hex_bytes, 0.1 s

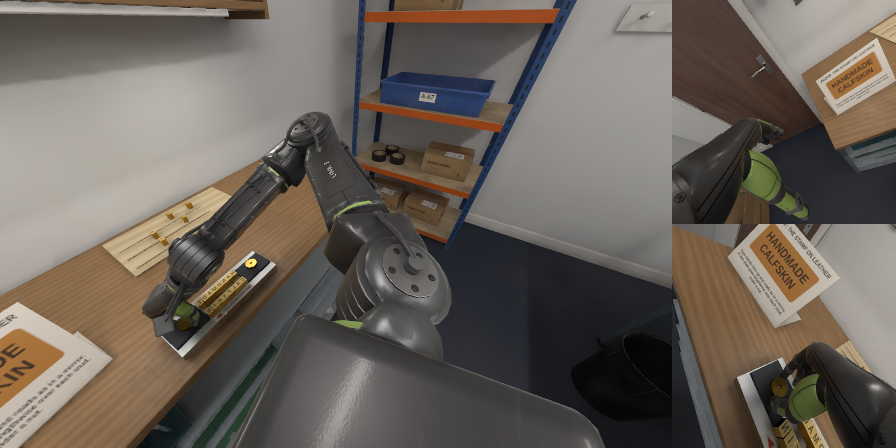R -335 491 219, 0 100 0, -100 0 -5, 15, tips 15 26 124, 15 68 125, 6 43 74, -10 40 66, -21 39 60. L -429 194 -302, 0 100 0, 94 0 -34, 96, tips 15 12 123, 21 -106 124, 4 -106 125, -13 -107 122, -28 -104 102. Base. Head -70 42. Camera 538, 0 67 74, 100 0 0

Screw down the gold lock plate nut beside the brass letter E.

7FF7FF7FB800802984FFF80A8437F580D7AE7F68008008008008007F27FE8007F2800800800800800800000800800800800800800800800800800800800800800800800800800800800
